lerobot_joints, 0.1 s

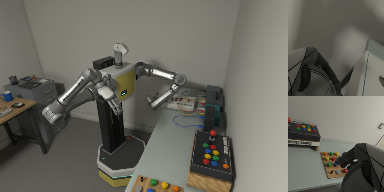R joints 4 84 49 131 -92 101 -121, 380 -382 334, 18 18 -97, 94 -33 12, 104, tips 9 -10 133, 25 112 135, 7 113 135, -11 113 131. L joints 82 31 -135 130 -102 93 115, 268 364 -16, 53 65 -55, 83 -54 17, 0, tips 19 -46 122, 19 -57 124, 7 -47 74, -11 -45 65. Torso joints 642. Base. Camera 1080 -1024 904, -53 71 -47, 80 60 -1
{"right_j1.pos": 3.7, "right_j2.pos": 83.8, "right_j3.pos": 48.7, "right_j4.pos": 131.4, "right_j5.pos": -92.3, "right_j6.pos": 100.6, "right_j7.pos": -121.1, "right_grip.pos": 100, "right_thumb_x.pos": 8.8, "right_thumb_y.pos": -10.0, "right_thumb_z.pos": 133.1, "right_index_x.pos": 24.9, "right_index_y.pos": 112.3, "right_index_z.pos": 134.9, "right_middle_x.pos": 6.5, "right_middle_y.pos": 112.7, "right_middle_z.pos": 135.3, "right_ring_x.pos": -11.4, "right_ring_y.pos": 113.1, "right_ring_z.pos": 131.3, "left_j1.pos": 82.0, "left_j2.pos": 30.9, "left_j3.pos": -134.7, "left_j4.pos": 130.5, "left_j5.pos": -101.9, "left_j6.pos": 92.5, "left_j7.pos": 114.6, "left_grip.pos": 0, "left_thumb_x.pos": 18.9, "left_thumb_y.pos": -45.5, "left_thumb_z.pos": 121.7, "left_index_x.pos": 19.4, "left_index_y.pos": -57.0, "left_index_z.pos": 124.4, "left_middle_x.pos": 7.1, "left_middle_y.pos": -47.1, "left_middle_z.pos": 73.8, "left_ring_x.pos": -10.7, "left_ring_y.pos": -44.5, "left_ring_z.pos": 65.5, "t1.pos": 642.0, "forward.pos": 0.0, "left.pos": 0.0, "turn_left.pos": 0.0}

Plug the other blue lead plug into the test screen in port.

{"right_j1.pos": 3.7, "right_j2.pos": 83.8, "right_j3.pos": 48.5, "right_j4.pos": 131.4, "right_j5.pos": -92.4, "right_j6.pos": 100.4, "right_j7.pos": -121.1, "right_grip.pos": 100, "right_thumb_x.pos": 8.8, "right_thumb_y.pos": -9.9, "right_thumb_z.pos": 133.1, "right_index_x.pos": 24.9, "right_index_y.pos": 112.2, "right_index_z.pos": 134.9, "right_middle_x.pos": 6.5, "right_middle_y.pos": 112.7, "right_middle_z.pos": 135.4, "right_ring_x.pos": -11.4, "right_ring_y.pos": 113.0, "right_ring_z.pos": 131.4, "left_j1.pos": 82.7, "left_j2.pos": 31.9, "left_j3.pos": -134.7, "left_j4.pos": 130.4, "left_j5.pos": -102.1, "left_j6.pos": 92.2, "left_j7.pos": 113.8, "left_grip.pos": 0, "left_thumb_x.pos": 18.8, "left_thumb_y.pos": -44.9, "left_thumb_z.pos": 120.8, "left_index_x.pos": 20.4, "left_index_y.pos": -53.5, "left_index_z.pos": 122.3, "left_middle_x.pos": 7.0, "left_middle_y.pos": -47.1, "left_middle_z.pos": 73.6, "left_ring_x.pos": -10.7, "left_ring_y.pos": -44.5, "left_ring_z.pos": 65.4, "t1.pos": 642.5, "forward.pos": 0.0, "left.pos": 0.0, "turn_left.pos": 0.0}
